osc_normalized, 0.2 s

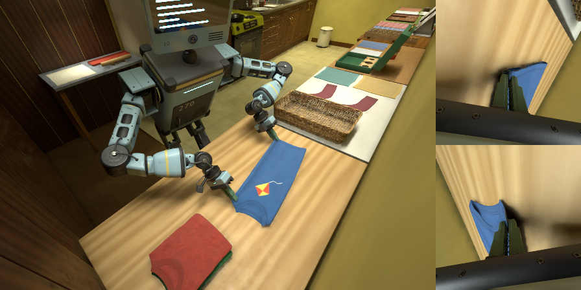R 596 -162 29, 67 21 -71, -68 -21 -70, 4. L 469 262 29, 67 19 -72, 69 21 70, 4. Base. Camera 943 -495 766, -59 45 -67, 63 77 -4

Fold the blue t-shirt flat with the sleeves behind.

[-0.031, -0.004, -0.023, 0.000, 0.000, 0.000, 0.90, -0.032, -0.013, -0.025, 0.000, 0.000, 0.000, 0.90, 0.000, 0.000, 0.000]
